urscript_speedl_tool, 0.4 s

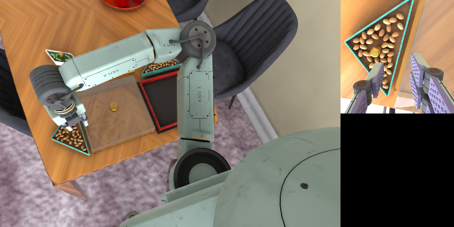R -179 700 236, 1 100 0, 79 -1 61, 35. Base. Camera 1544, 18 91 38, 98 -19 0

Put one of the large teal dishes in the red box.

speedl(in_tool([0.019, -0.072, 0.041, 0.01, 0.01, 0.53]), a=5)
rq_move(180)
set_base([0.000, 0.000, 0.000])
